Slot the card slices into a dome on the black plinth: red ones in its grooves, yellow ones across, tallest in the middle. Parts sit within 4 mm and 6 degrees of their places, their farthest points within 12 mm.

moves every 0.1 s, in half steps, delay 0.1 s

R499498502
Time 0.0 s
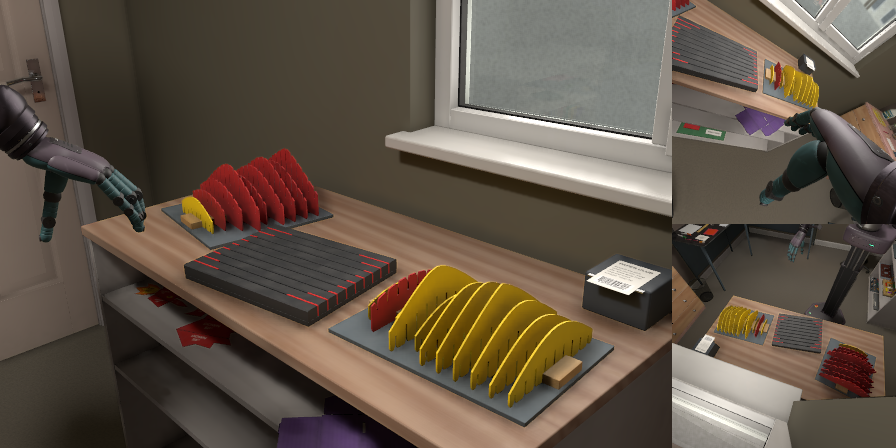C522 R416585472500600500593500536096t515488623i521606624m504606625r487607622l472604602e347457458

hold
Ri501500500r500489501l500498501
Ri502500500m501500500r500458494l502476507
R497500501i502500500m502500500r502437467l506446496
Rm502500500r503450448l507439468
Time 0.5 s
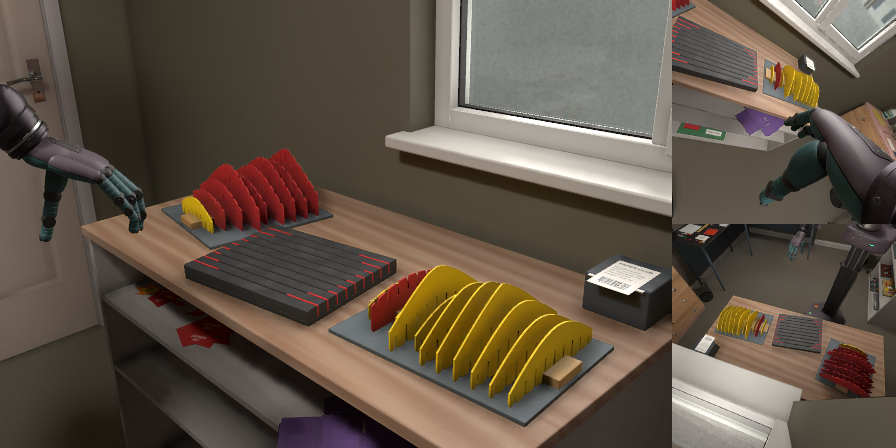C522 R416585472500600500593500536096t515488623i522605624m504606625r487589622l472597606e347457459

Rl505462455
Rl501489465
Rl500500486
Rr500501495l501500495
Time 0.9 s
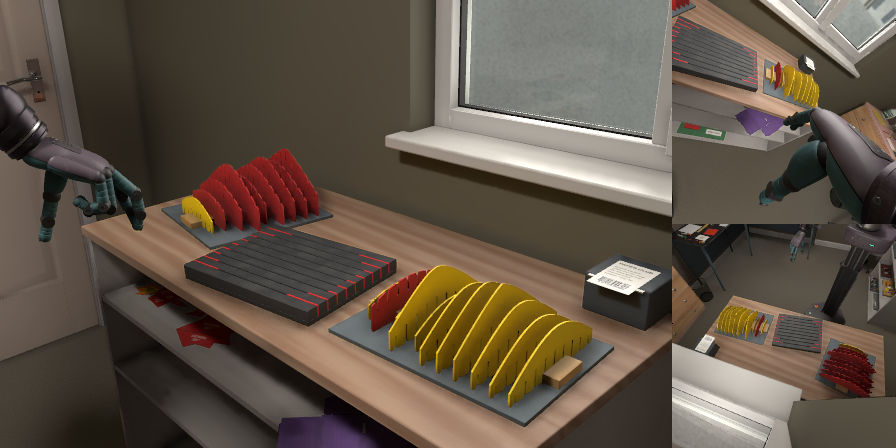C522 R416585472500600500593500536096t515488623i523606624m506606625r490540571l479538566e347457458

Rl501501497 B501498501
Rl500501497 B505492505
Rr500500499l500501499 B511483510
B518475516
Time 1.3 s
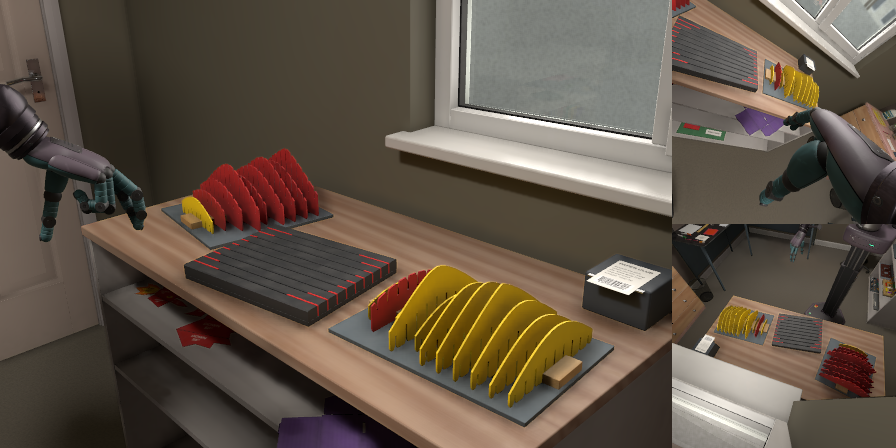C522 R417585472500600500593500537096t515488623i523606624m506606625r490541567l479539560e348457458

B523467520
B527460524
B531454528
B535450531
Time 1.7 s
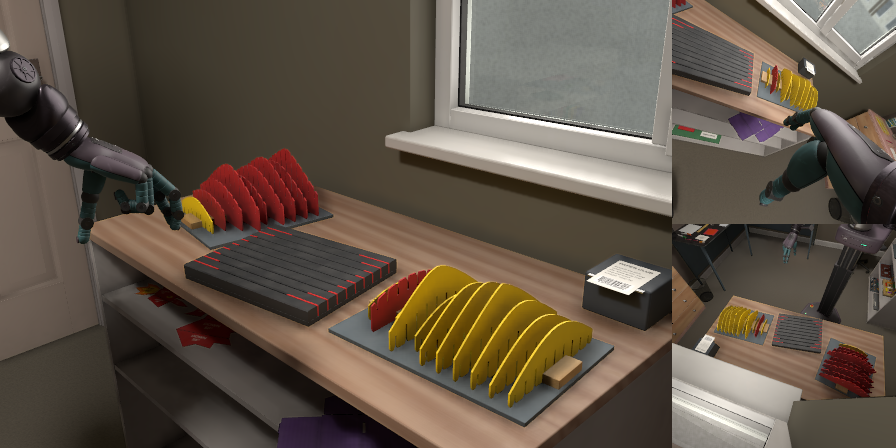C522 R432585470500600500591500542096t515488623i523606624m506606625r490540566l479539560e364457451

B538447534
B540444535
B541442536
B541442536
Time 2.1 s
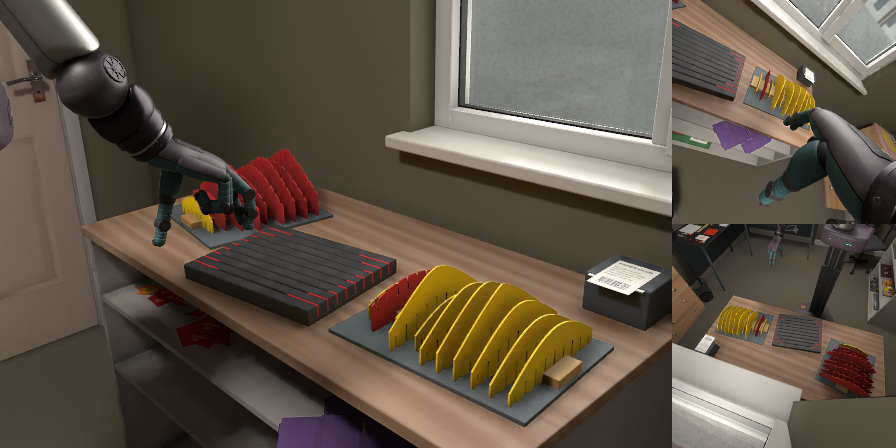C522 R459585467500600500586500550096t515488623i523606624m506606625r490540566l479539560e393457442

B540443536
B538446534
B535449532
B532453529
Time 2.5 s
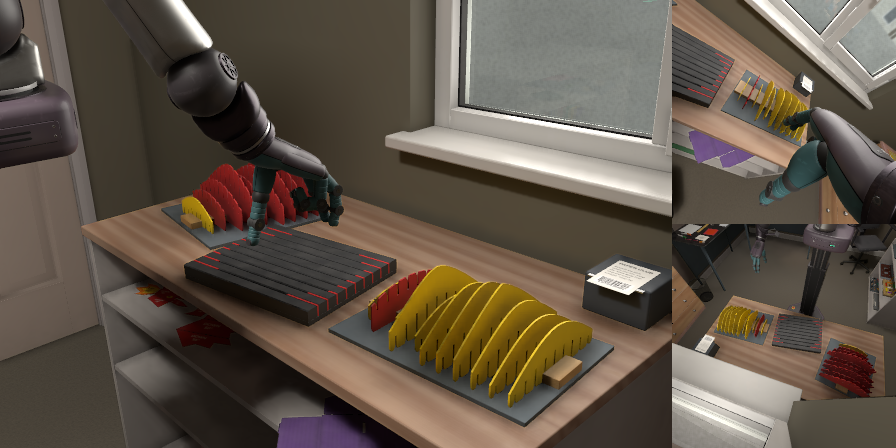C522 R488585466500600500581500559096t515488623i523606624m506606625r490540566l479539560e425457435

B529459526
B524465522
B519473517
B513480512
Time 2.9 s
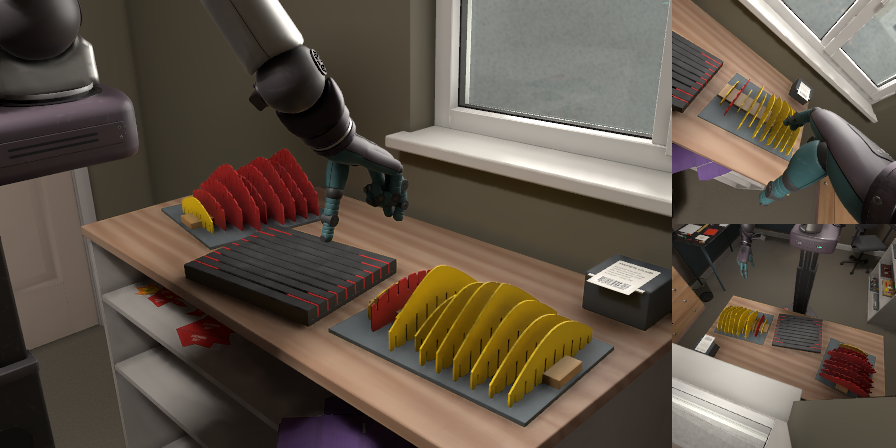C522 R510585469500600500576500565096t515488623i523606624m506606625r490540566l479539560e448457433

B508489507
hold
hold
hold
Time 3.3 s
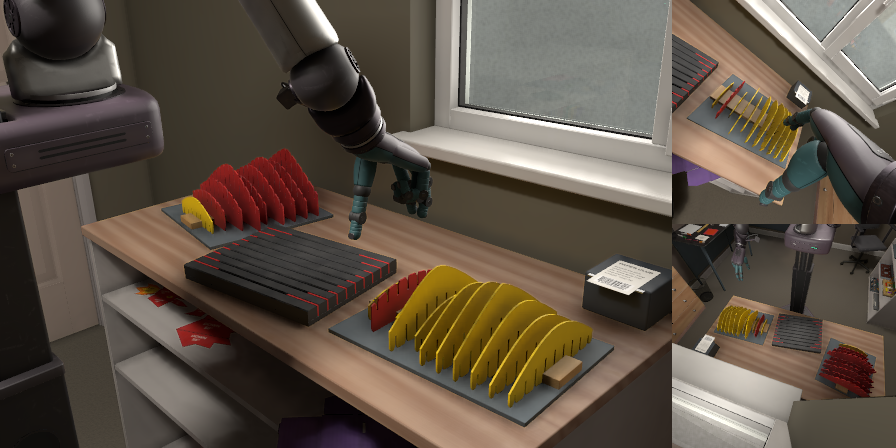C522 R516585470500600500574500567096t515488623i523606624m506606625r490540566l479539560e456457432

hold
hold
hold
hold
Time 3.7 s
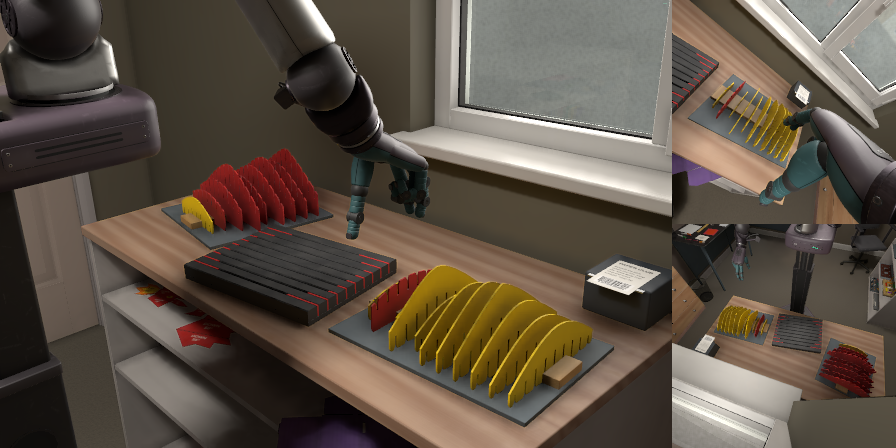C522 R516585470500600500574500567096t515488623i523606624m506606625r490540566l479539560e456457432

hold
R498488504500502500500t500509501i500488501m500491500
R500476511500508497500t500512501i500485501m500488500
R504476527500518497500t500513501i501487500m500488500
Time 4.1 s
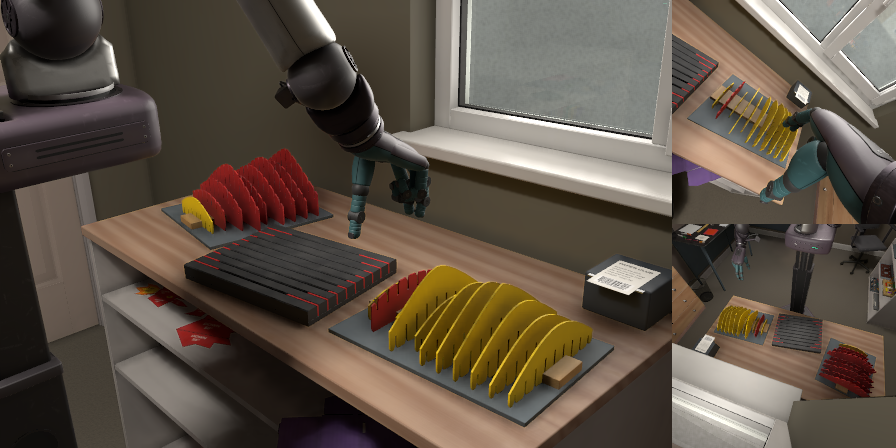C522 R516584470500600500575500566091t515493624i523598626m506601625r490540566l479539560e456457432

R503482544499528496500t500512500i501489500m500488500
R504494554499534496500t500513500i500488500m500488500e451624359
R507500557499540493500t500512500i500488500m500488500e463670350
R513506557499544490500t500512500i500488500m500488500e495680387
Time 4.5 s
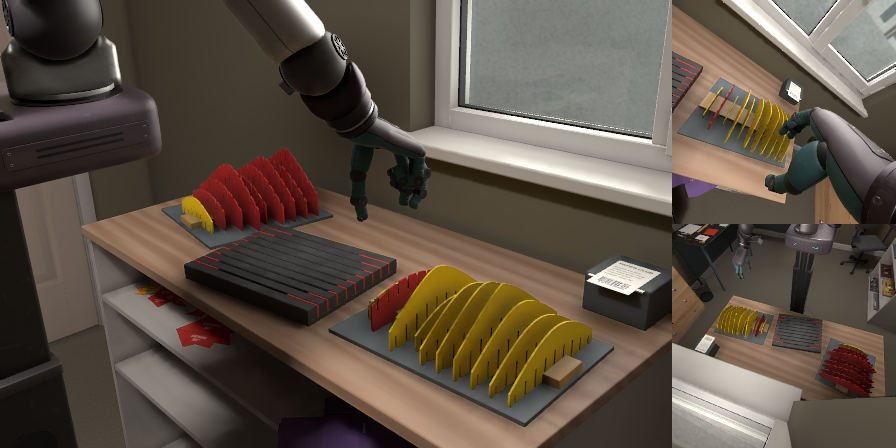C522 R517582477501600499584499554059t515509624i524582625m506585625r490540566l479539560e450464421

R517512561500548489500t500510500i500488500m500488500e530668436
R517520567500548489500t500509500i500488500m500488500e561648480
R515526571500548489500t500509500i500487500m500488500e582630511
R514530573497548489500t500510500i500494500m500488500e599614538
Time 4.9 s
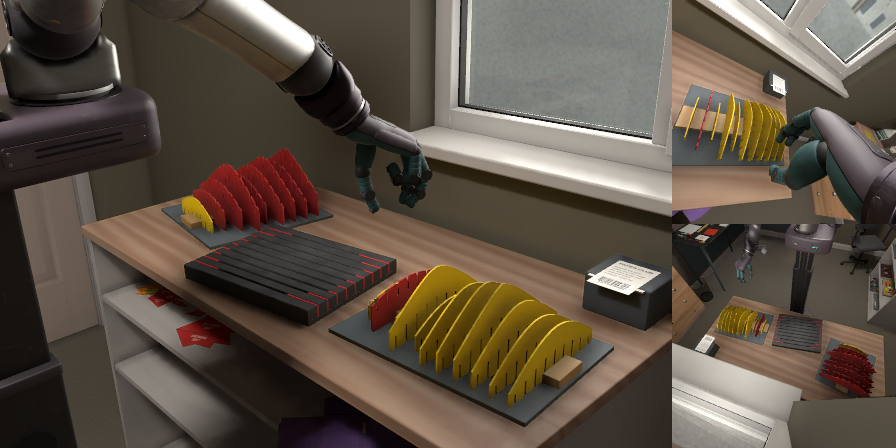C522 R519585488506600499595494530032t515521624i524567626m506570626r490540566l479539560e453492407

R512534571499548490500t500510500i500494500m500494500e605602558
R511536570499548490500m500495500e607594578
R511538570499550490500t501507498i499494498m500496498r500500499l500500499e604588589
R511540570499548490500t500503500i500499500m500498500r500499500e598584603
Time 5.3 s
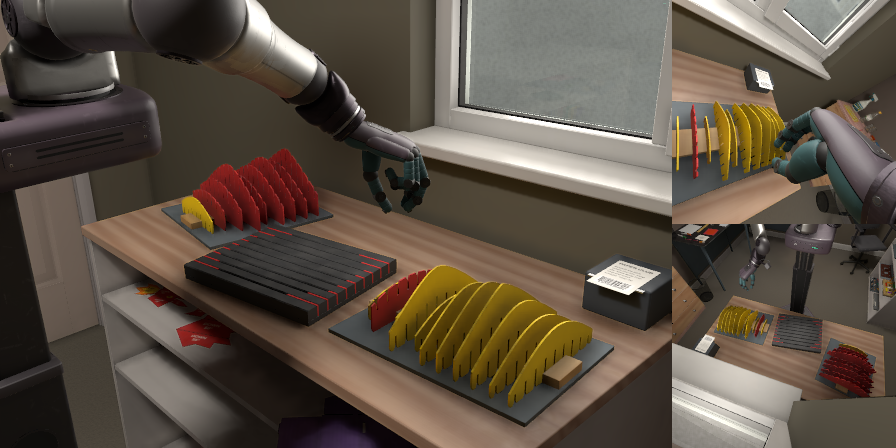C522 R522590499511599496599489502013t515532625i524559626m506561626r490540566l479539560e469511414

R511542570497548491500t501508498i499496499m500496499r500500499l500500499e589584611
R511542570497548491500t499498501i500502501m500501501r499500500l500500501e577580617
R511544570497548491500t499499500m500501500e566580622
R511548570499548490500t499497501e553578623
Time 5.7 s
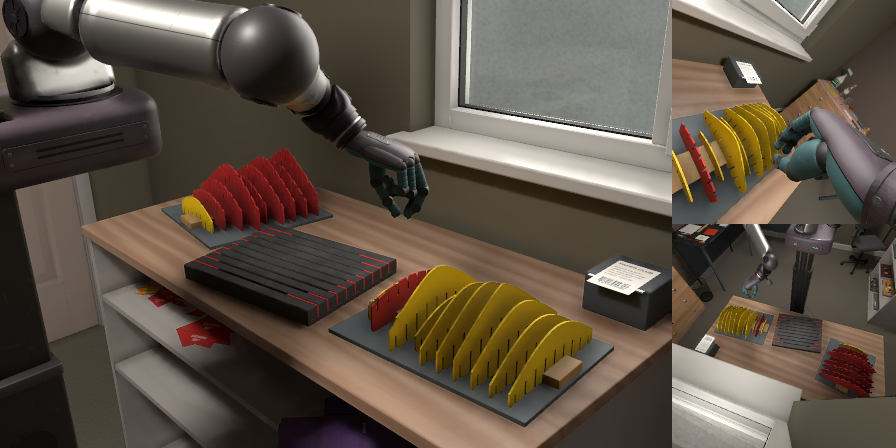C522 R525597511514599492595484475007t515536624i523557625m506558625r490540566l479539560e484525432

R511552570499548490500e540578624
R511560570499548490500r501500500
R509568568500548492500
R507578562499544493500e519544631
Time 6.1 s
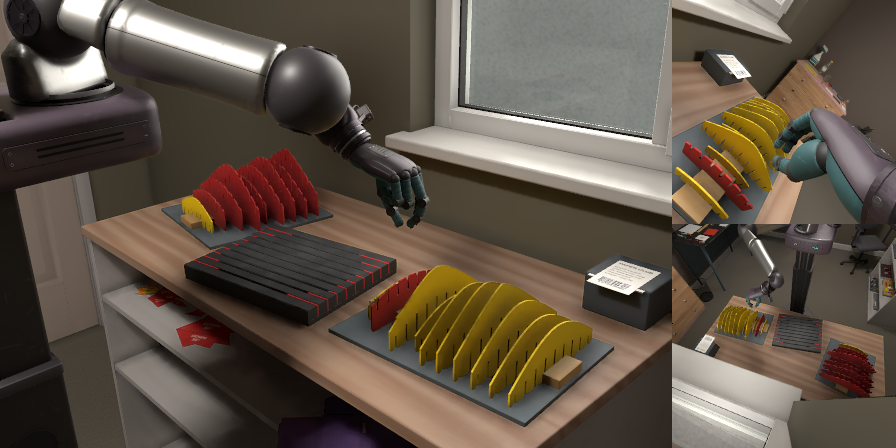C522 R527607523516598487584479449010t515534624i523559626m506559625r490540566l478539560e492538453

R506588555499540493500l500500499e518516629
R506582541499528493500e517492611
R504568524e508494578
R501542510501508499500
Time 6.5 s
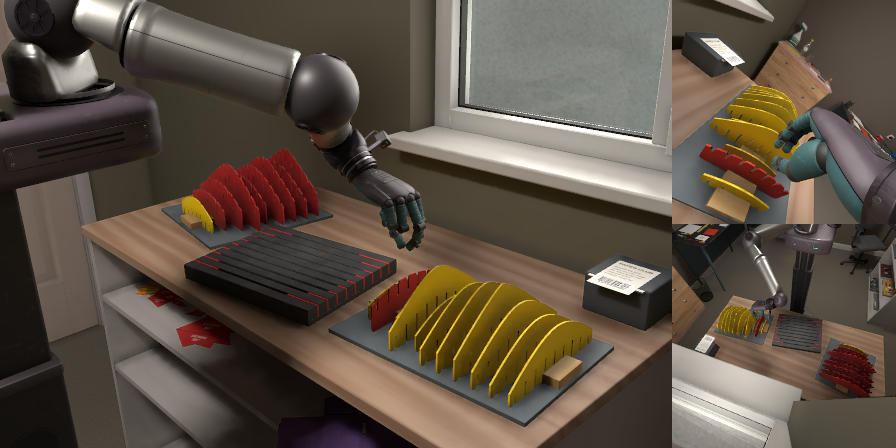C522 R528621532517597483570476433010t515534624i523559626m506559625r490540566l478539559e495543474

R499520501
hold
hold
hold
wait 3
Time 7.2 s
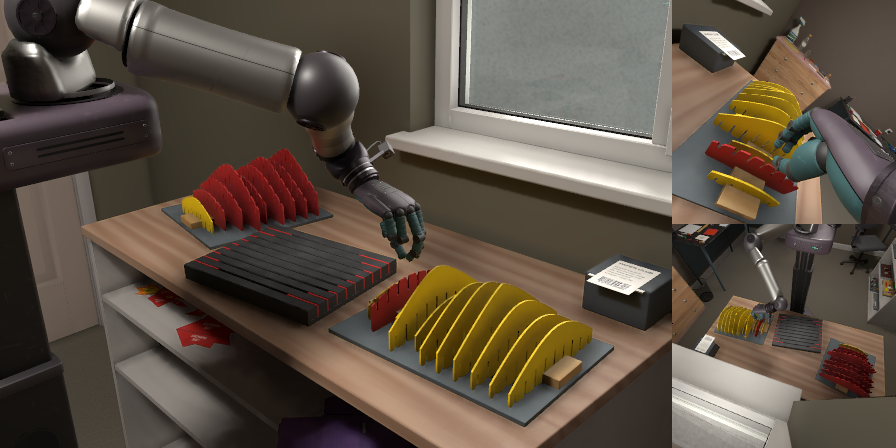C522 R528625532517597483568476431010t515534624i523559626m506560625r490540566l478539559e495543479

hold
R497510497
R496524496e501500513
R494542497499498499500e501500521
R494552497e498506524
R497552497e495514521
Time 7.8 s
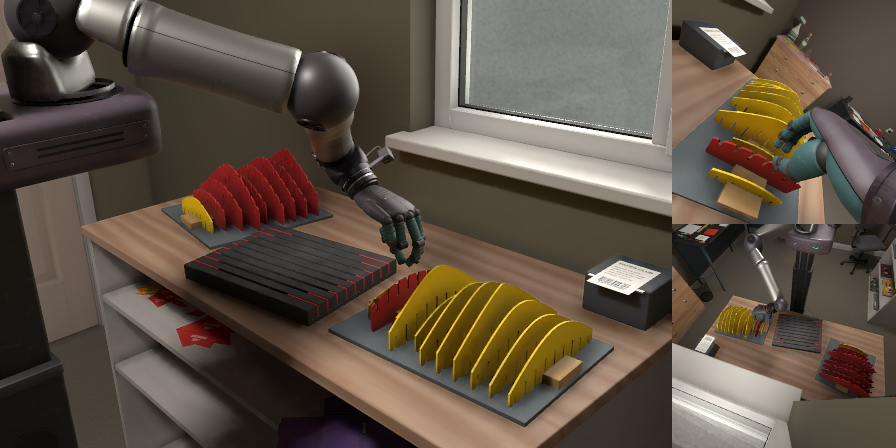C522 R528629532517597483569476431010t515534624i523559626m506560625r490540566l478539559e495543481

R499544499t500505500i500494500m500496500e495510521
R499528499e498504516
R499514499t500505500i500494499m500495500e500500511
R499504499t500505500i500495499m500495500
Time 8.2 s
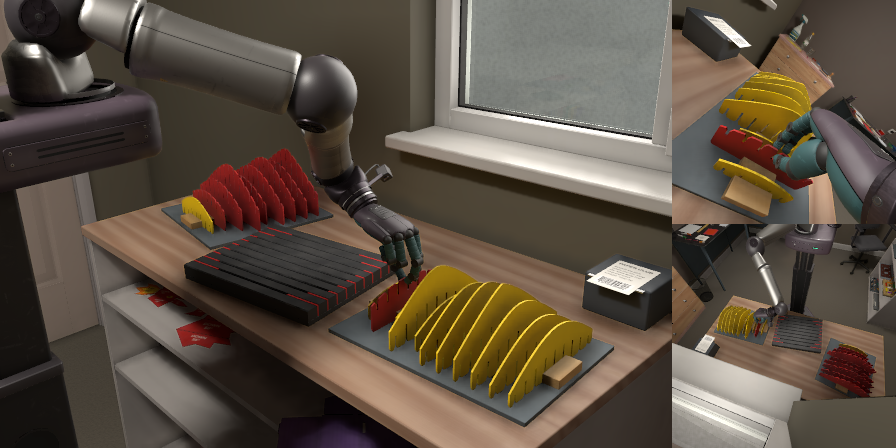C522 R528637532517597482569475432003t515537624i524555626m506557625r490540566l478539559e495545484

Rt500499500i500499500m500495500
Rt500504498i499498499m500500499
Rt501510496i498495498m500498498r500500498l501500499
Rt502515495i498493497m500496497r500500497l501500497
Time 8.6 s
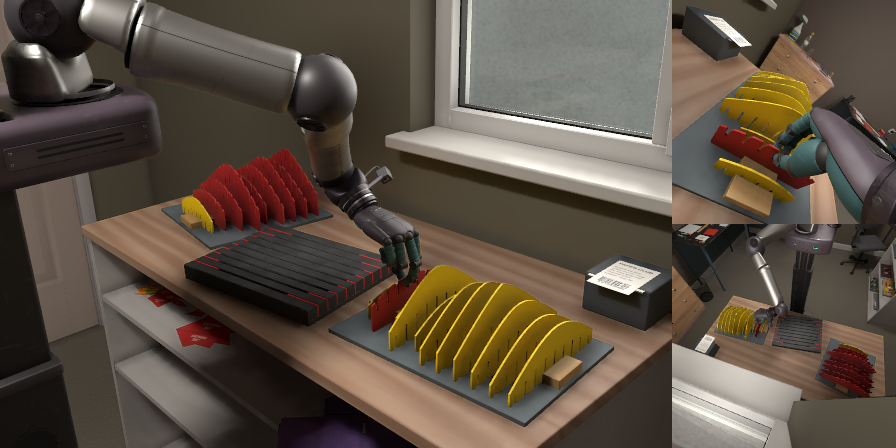C522 R528637532517597482569475432001t515538625i524553626m506553626r490540566l478539559e495545485

Rt502515495i498492497m500494497
R499490499t501513495r500500497l501500497
R499476499m499494497r500500497
R497454503501498499500l500500498
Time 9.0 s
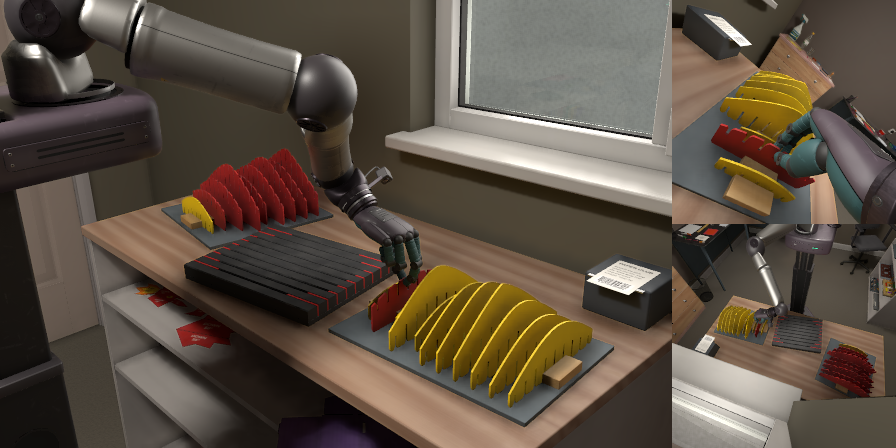C522 R528637532517597482569475432000t515540624i523553626m507554625r491540563l479539556e495545485

R493432507500494500500r500500497l500500498
R485422519501484501500
R476426536500472503500i499493497r499501497l500501498
R468440550500462503500e510458505
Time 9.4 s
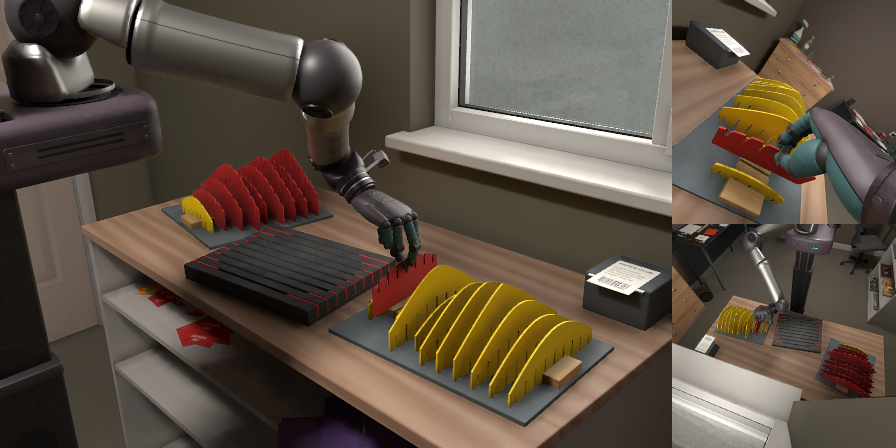C522 R527628533518597483571476434000t515540624i523553625m506554625r491540559l479539554e497539483

R463456560500456503500e507466513
R460468563500454503500r500501499l500501499e505470517
R460478563500452503500e504474518
R460484563500452503500e502480520
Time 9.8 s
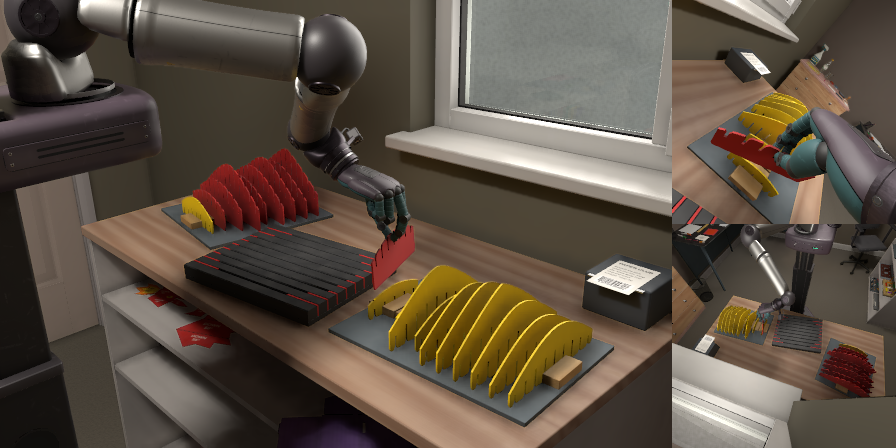C522 R522619543519597488585477453000t515540624i524552625m506554625r490541557l478540552e498532484

R460490563498452504500r500501499l500501499
R460492563500452506500
R460492563501452504500
R460492563501452504500
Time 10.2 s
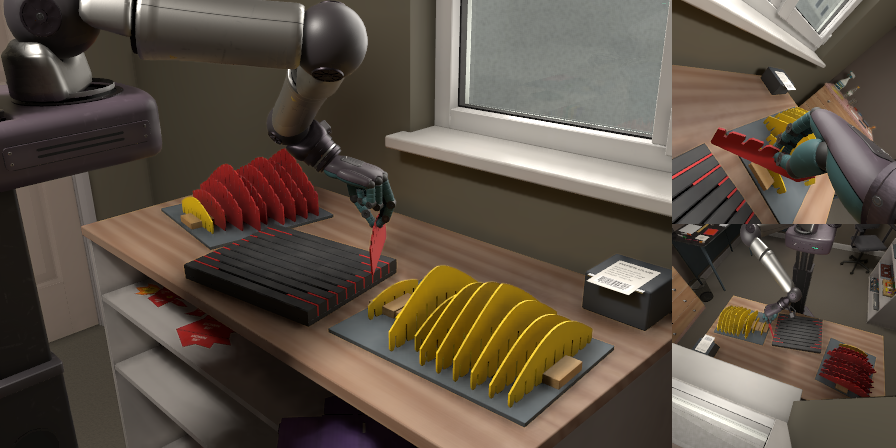C522 R515617554520598493595479478000t515540624i524552625m506554625r490542556l478542551e499528488

R460492563500454503500e501482518
R462492561500454503500e499484520
R460494563501452504500e500484517
R462494561501452504500e500480517
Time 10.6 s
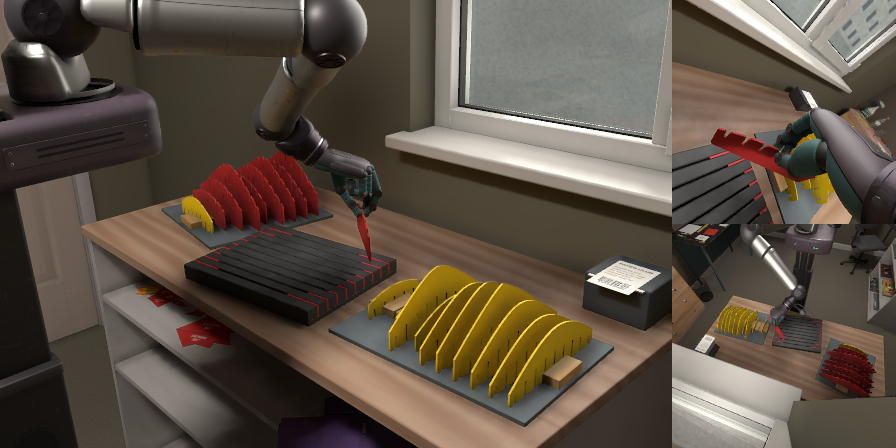C522 R509616565519598498598481505000t515540624i524552625m506554625r490542556l478542551e499525491

R463492563501452504500e500482514
R460492563500452503500e498486518
R460494563500452503500
R462496561500452503500
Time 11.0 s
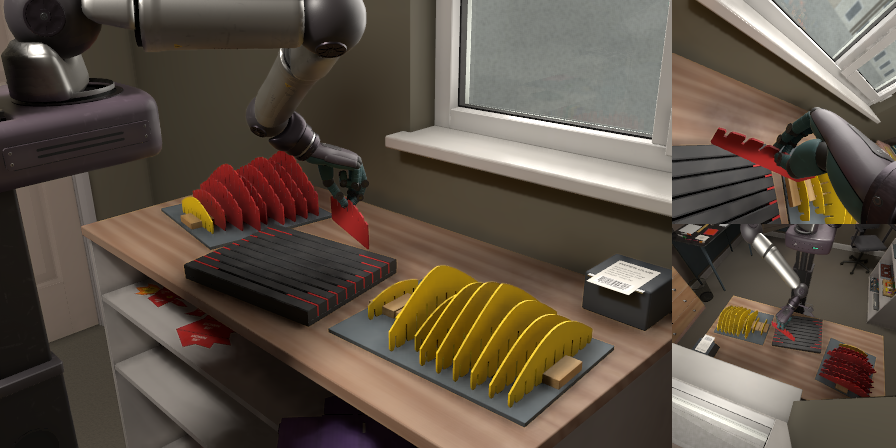C522 R503615576517599503593483532000t515540624i524552625m506554625r490542556l478542551e499522494

R463498563501452504500
R463504563501452504500e497492520
R463512563501454504500e495500524
R464524558501456504500e494512525
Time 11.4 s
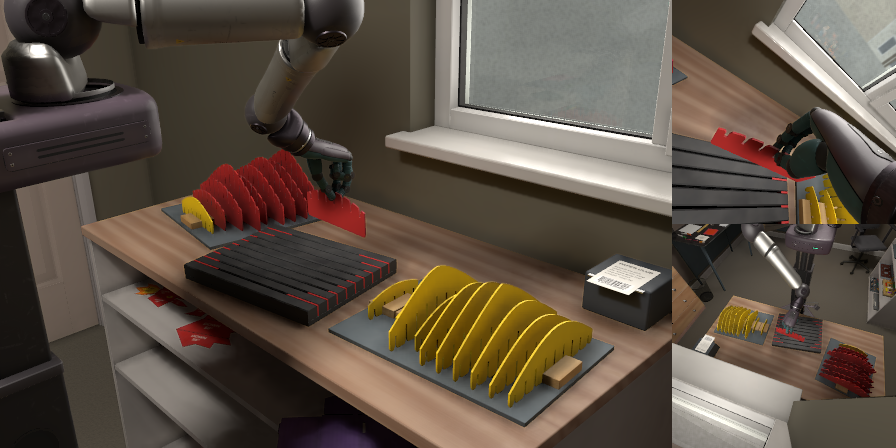C522 R496615587513599507581485557000t515540624i524552625m506554625r490542556l478542551e498519498

R467540553500460503500e492520529
R475550540500468503500e492530524
R484552524e492538518
R493538510501490501500
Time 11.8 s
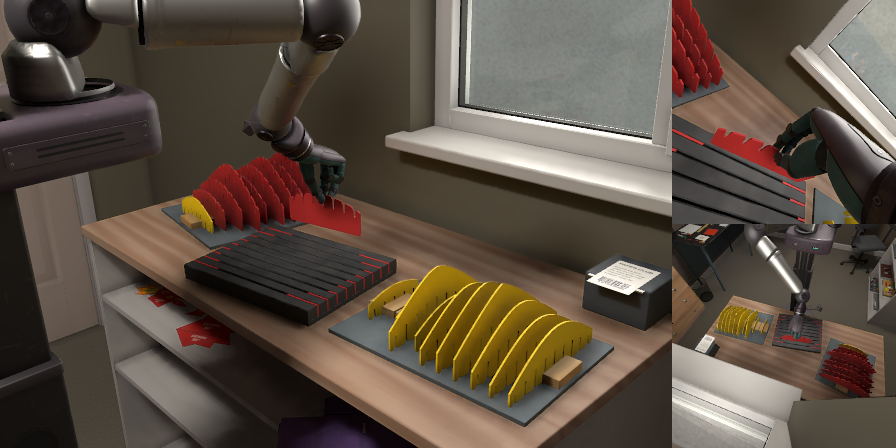C522 R490621596509599509565487574000t515540624i524552625m506554625r490542556l478542551e497522503

R496522501
hold
hold
hold
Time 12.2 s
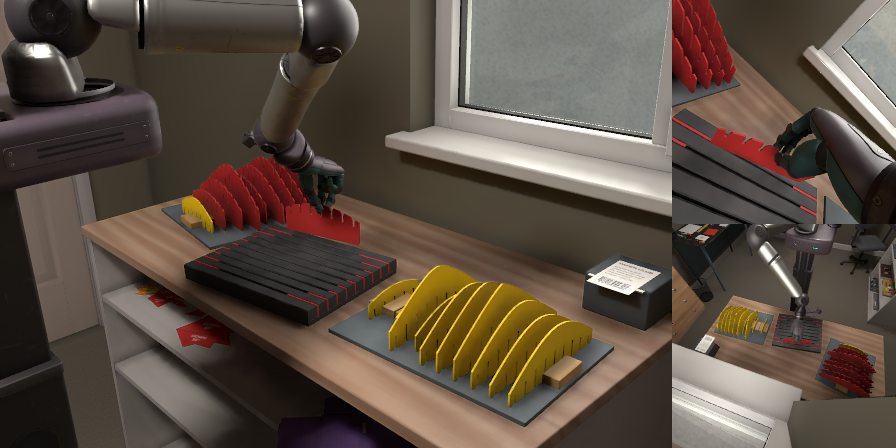C522 R490626598508599510562487577000t515540624i524552625m506554625r490542556l478542551e496525504

R500500497500504500500
R502502496501508499500
R504506496501512499500
R506510494503516497500
R504512496t503513496r500501499
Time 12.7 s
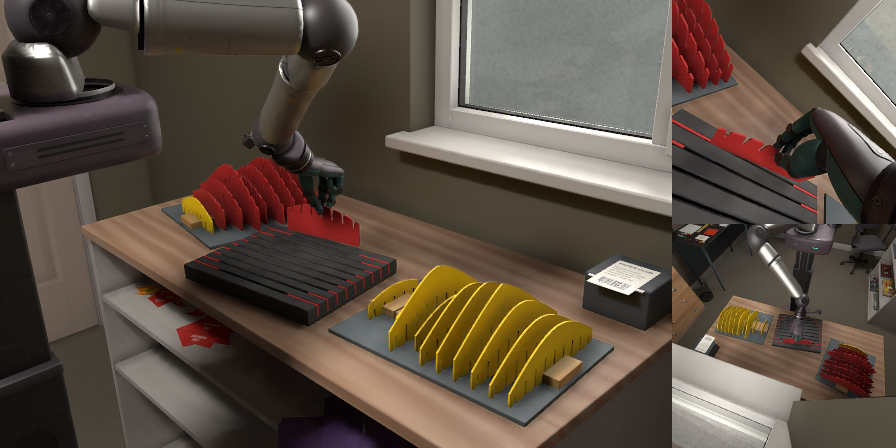C522 R490627598509599510565486575000t515540624i524552625m506554625r490542556l478542551e496527504

R502514496501508499500
R500510497
R500506497500502500500
hold
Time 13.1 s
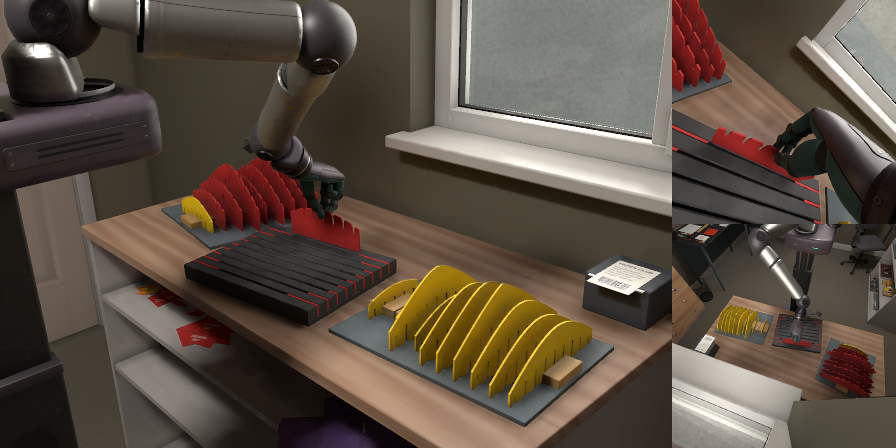C522 R491629597510599511569485571000t515540624i524552625m506554625r490543556l478542551e496529504

hold
R499498499
hold
R499498499499500501500
R500498500497498503500
R500498500496498504500
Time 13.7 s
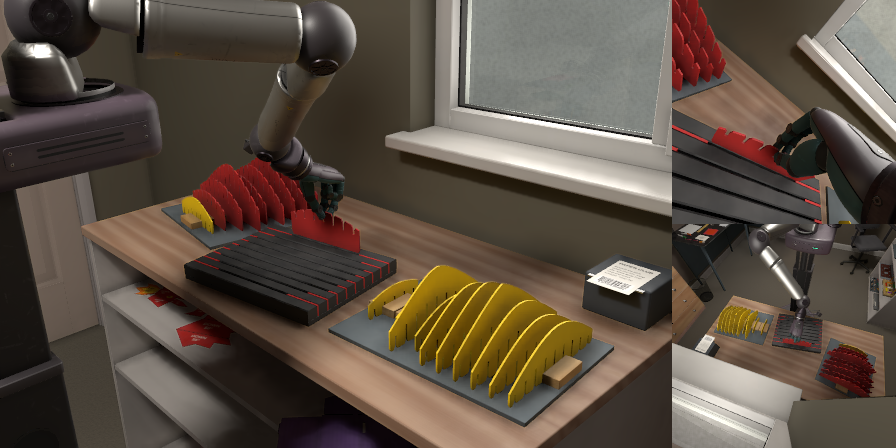C522 R491630597510599510569486571000t515540624i524552625m506554625r490543555l478542551e496530505

R500500500
R499506499
R499514499
R496518501
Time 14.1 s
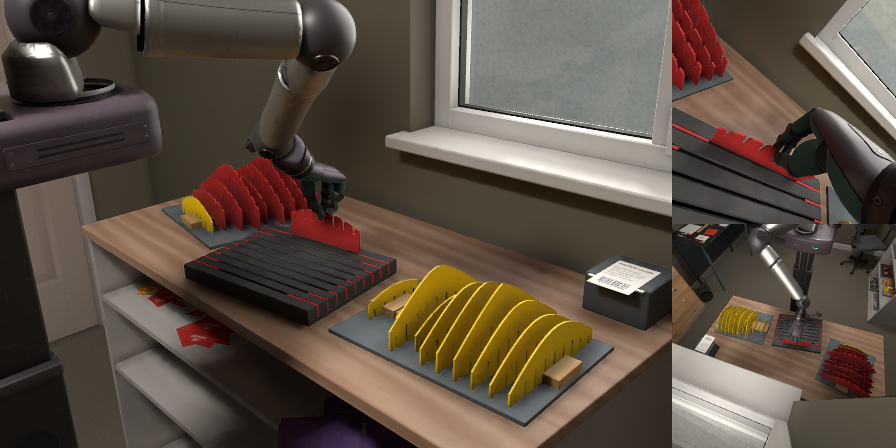C522 R491630597508599508569488572000t515540624i524552625m506554625r490543555l478542551e496528506

R490516507e494518508
R487514507e494518508
R489516505e494522506
R496520498
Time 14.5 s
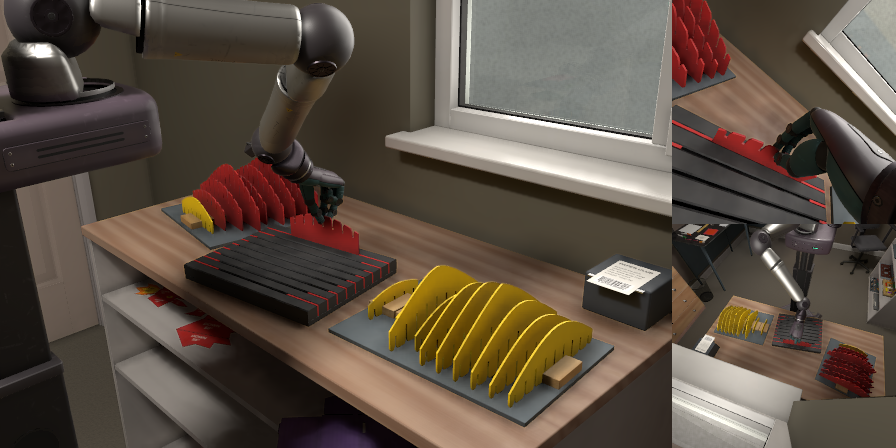C522 R490633598508599508569488572000t515540624i524552625m506554625r490543555l478542551e495531507

R503522494
R506520492
hold
hold
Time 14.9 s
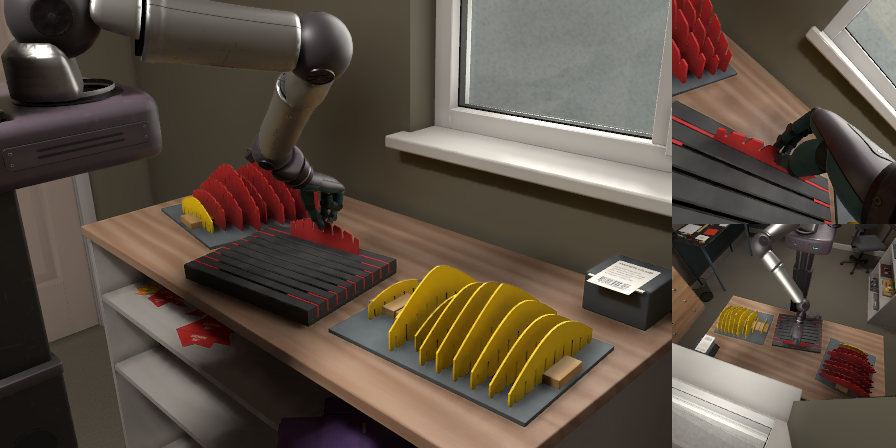C522 R490636598508599508569488572000t515540624i524552625m506554625r490543555l478542551e494533507

hold
R500502497t501510497i499496499m500495498
Rt500503499i500498499m500498499
R500500497t500499500i500501500m500501500
R500498497t500497500i500503500m500503500
R500488497t500496500i500504500m500504500
R500472497
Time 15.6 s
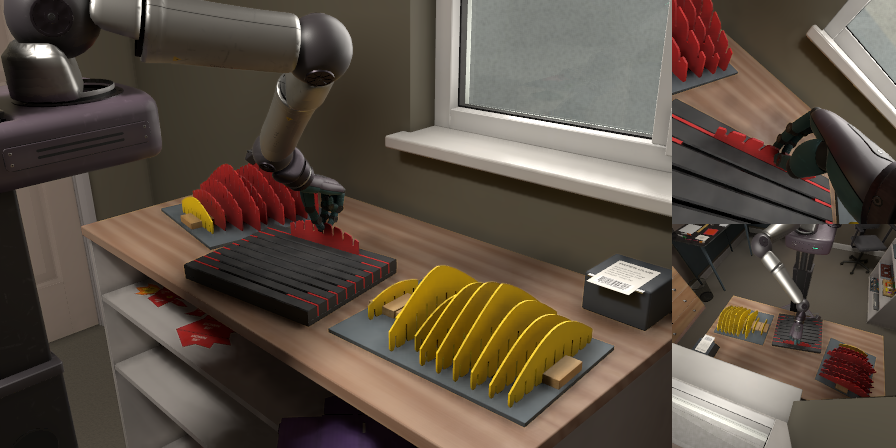C522 R490636598508599508569488572002t515538624i524554625m506555625r490543555l478542551e494534506

R500446497i500503500r500499502l500499501
R500422497r500498506l501497503e512446489
R500406497i500502500r500499504l500499504e512432489
R499404499r500497504l500499503e510430488
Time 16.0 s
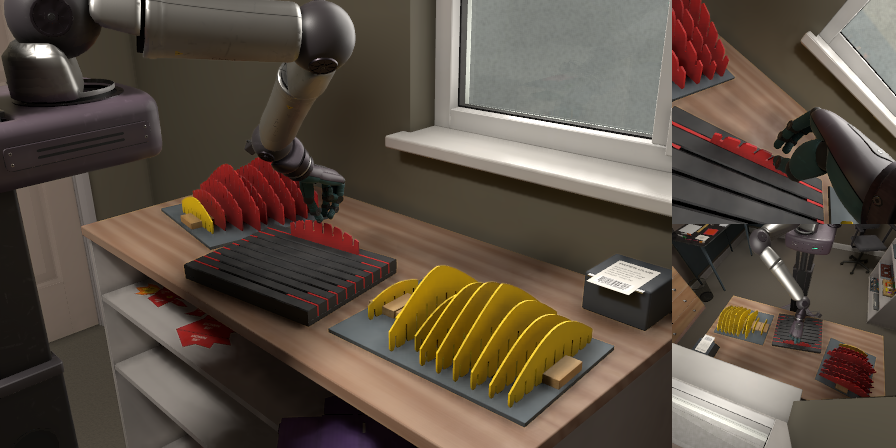C522 R490629598508599508569488571008t515535624i524558625m506558625r490542558l478541552e496528506

R499420499r500499505l500501504e507438490
R499444499l501499504e507458493
R499468499r500501503l501499504
Rr500500502
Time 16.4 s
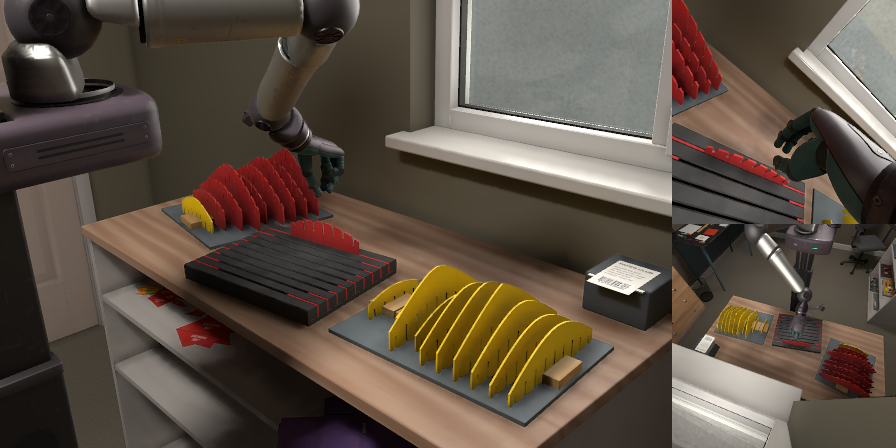C522 R490616598508599508569488572008t515535624i524559625m506558625r490540564l478540557e497518504

hold
hold
B500501500
B500505500
B500514500
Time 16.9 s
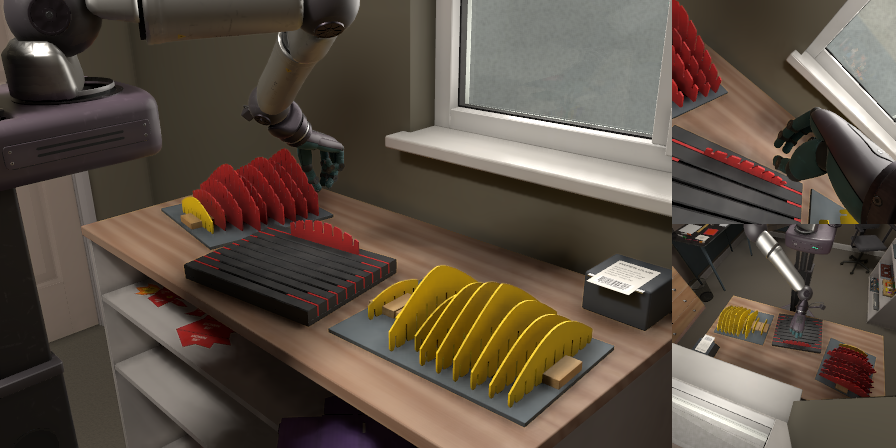C522 R490614598508599508569488572008t515535624i524559625m506558625r490540566l479539559e497516503

B500524500
B500535500
B500544500
B500551500
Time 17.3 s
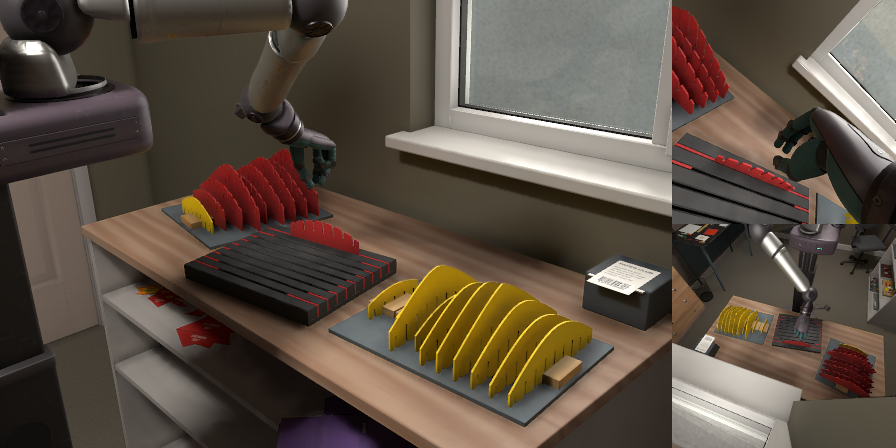C522 R485614604508599509569488572008t515535624i524559625m506558625r490540566l479539559e491517510

B500557500
B500563500
B500567500
B500569500
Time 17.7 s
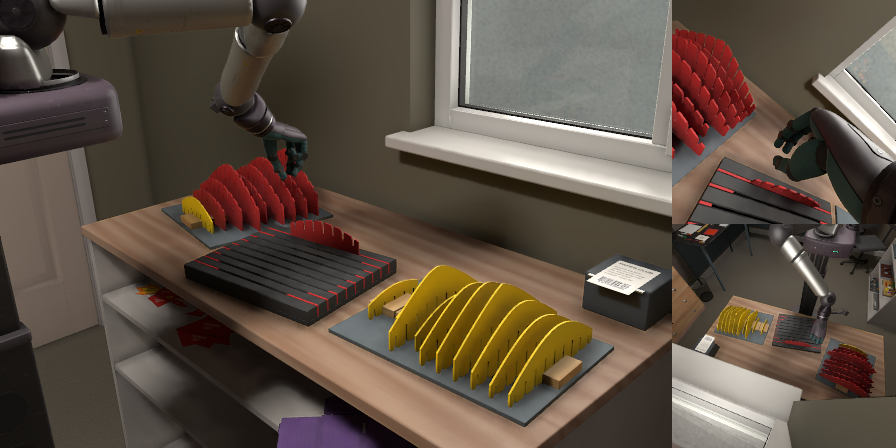C522 R469614622508599509569488572008t515535624i524559625m506558625r490540566l479539559e475517527

B500570500
B500570500
B500567500
B500563499
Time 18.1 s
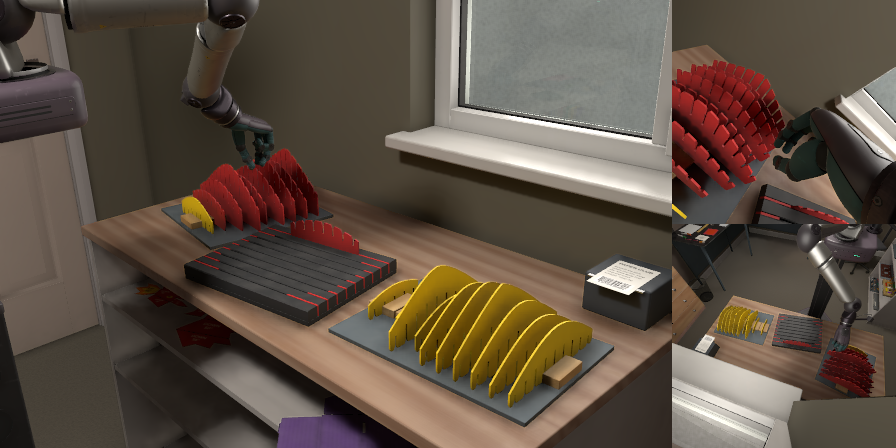C522 R449614644508599508569488572008t515535624i524559625m506558625r490540566l479539559e456516549

B500558499
B500552500
B500544501
B500535500
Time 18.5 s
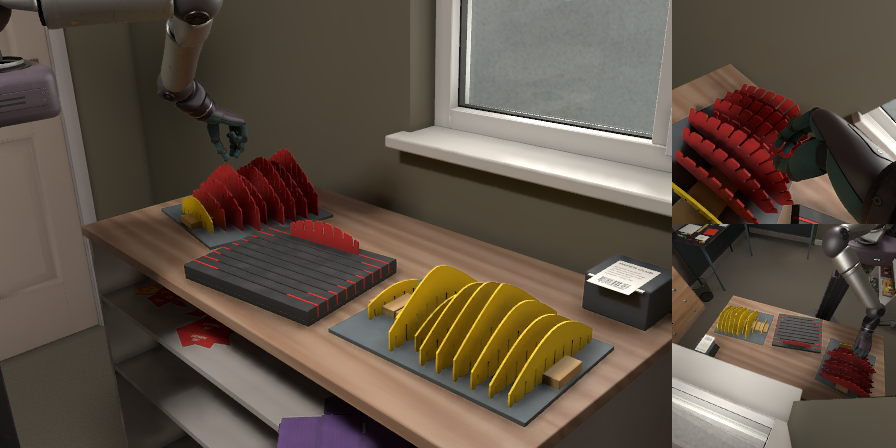C522 R432614662508599508569488571008t515535624i524559625m506558625r490540566l479539559e439516568

B500526500
B500516500
hold
hold
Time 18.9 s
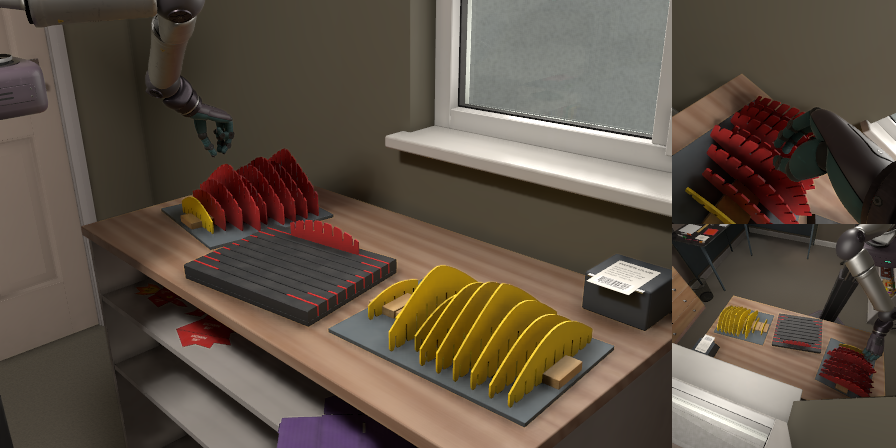C522 R424614671508599508569488572008t515535624i524559625m506558625r490540566l479539559e431516577

R502496496 B500500500
R499488496501502499500
R496480493503504494500
R496478482510510488500
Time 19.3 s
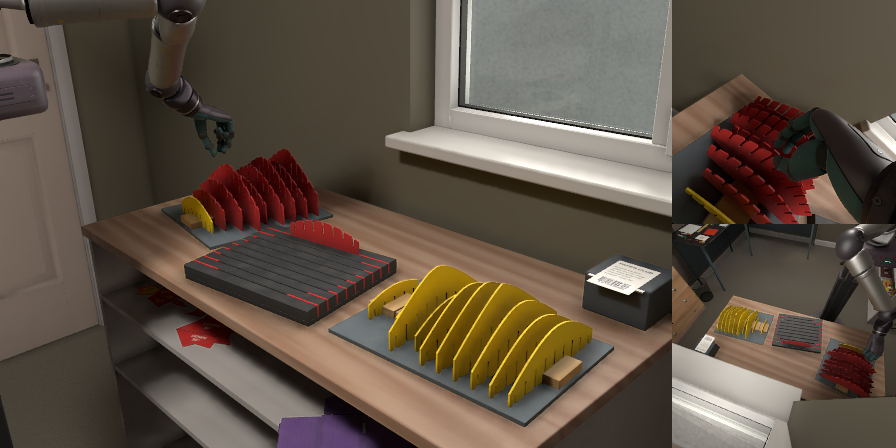C522 R424613671508599508569488571008t515535624i524559625m506558625r490540566l479539559e431516577

R497482467516518479500
R497492459522522474500
R495502457523524472500e499560487
R497516459523524472500e496568493
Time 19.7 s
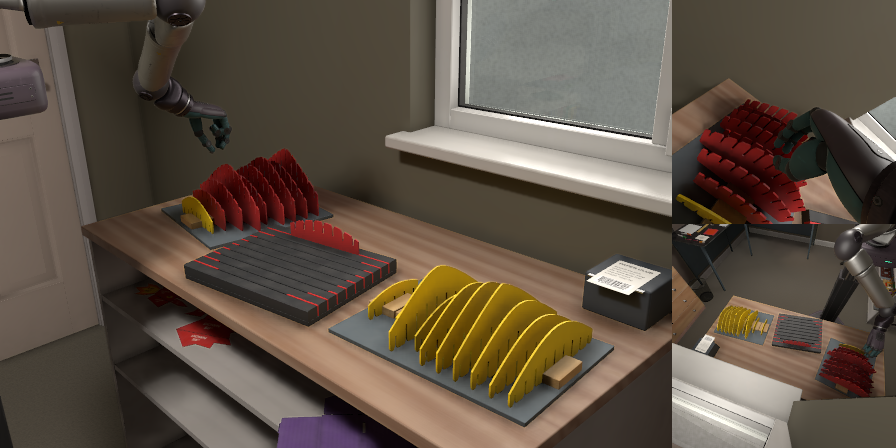C522 R424611667519597515573476564008t515535624i524559625m506558625r490540566l479539559e431519575

R495530463522522477500e492572500
R496538473516516482500e490564504
R496536484509508489500
R499526493
